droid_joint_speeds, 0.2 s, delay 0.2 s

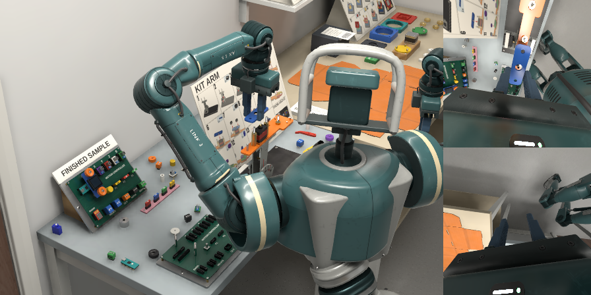R joints 93 96 -63 125 -72 115 -24, 271 -411 959, 0 0 -100, -84 55 0, 40. L joints 144 26 -104 101 -41 94 15, 334 72 1083, 0 0 -100, -82 -57 0, 27. Torso joints 251. Base. Camera -1003 693 1935, 78 -31 -54, -37 -93 0

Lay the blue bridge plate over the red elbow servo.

[0.00, 0.00, 0.00, 0.00, 0.00, 0.00, 0.00, 0.63, -0.03, -0.05, 0.00, -0.02, -0.01, -0.03, 0.01, 0.85, 0.000, 0.000, 0.000, 0.00]
